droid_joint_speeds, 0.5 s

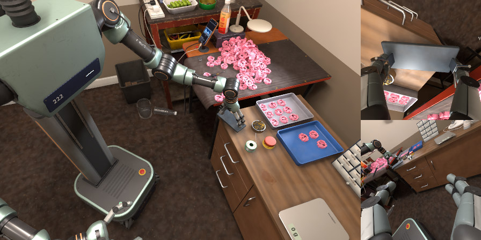R joints -19 31 95 110 -50 21, 441 -219 809, 55 78 -29, 66 -62 -42, 106, tips 0 -62 146, 12 61 147, -12 61 147. L joints 27 22 56 11 -76 -34, 568 472 717, 13 17 -98, -91 41 -5, 126, tips 0 77 144, 12 -73 146, -12 -72 145. Torso joints 703. Camera 671 -288 1605, -30 54 -79, 88 47 -1

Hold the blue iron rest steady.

[0.36, -0.49, -0.20, -0.50, -0.23, 0.85, 0.41, 0.000, 0.019, 0.002, 0.000, -0.034, 0.001, 0.000, -0.034, 0.001, -0.06, -0.28, 0.47, -0.27, -0.46, 0.15, 0.07, 0.000, 0.000, 0.000, 0.000, -0.002, 0.001, 0.000, 0.000, 0.000, 0.000]
